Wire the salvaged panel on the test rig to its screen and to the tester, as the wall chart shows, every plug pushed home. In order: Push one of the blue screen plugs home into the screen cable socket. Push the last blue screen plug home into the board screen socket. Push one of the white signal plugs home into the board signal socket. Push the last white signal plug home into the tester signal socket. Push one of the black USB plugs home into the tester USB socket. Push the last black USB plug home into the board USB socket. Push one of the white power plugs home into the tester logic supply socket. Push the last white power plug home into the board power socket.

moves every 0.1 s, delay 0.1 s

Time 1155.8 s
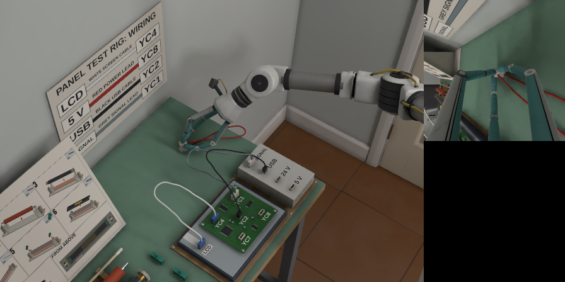C551 R477851531426565482563576514008t500498697i513507699m487507699e618797524

Ri486496495m514496495
hold
hold
R501498498t500508497i480492492m520492492
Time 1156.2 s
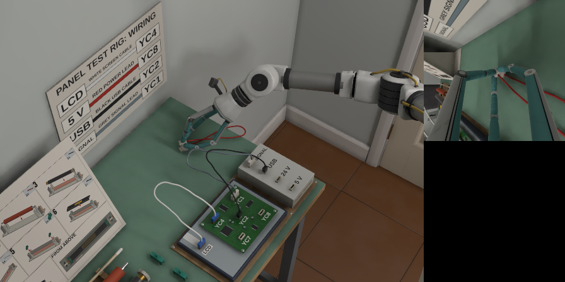C551 R477850532426565482563576514008t500499697i513507699m487507699e618797524

Rt500511495i476490490m523490490
Rm524490490
Rt500510496i475491490
hold
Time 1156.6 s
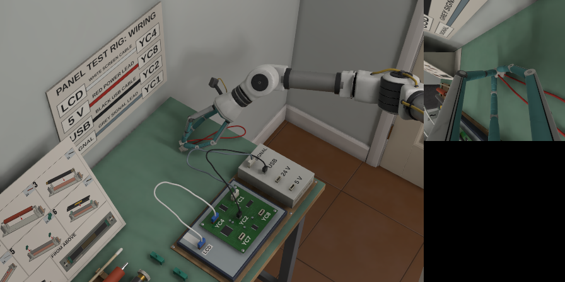C551 R477850531426564482563576514007t500500696i513506699m487506699e618797524

Rt500509497m525491490
hold
hold
hold
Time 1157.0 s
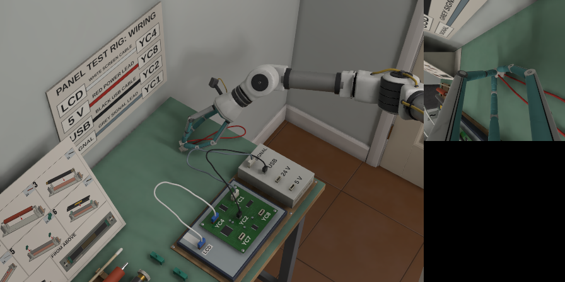C551 R477850531426565482563576514007t500501697i513507699m487507699e618797524

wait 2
Rt500508497i474491490m525492490
hold
R501496499501499500500i475492490m524493490
R504491499504496500500
R508484500507492499500t500507498i476493491m524493491
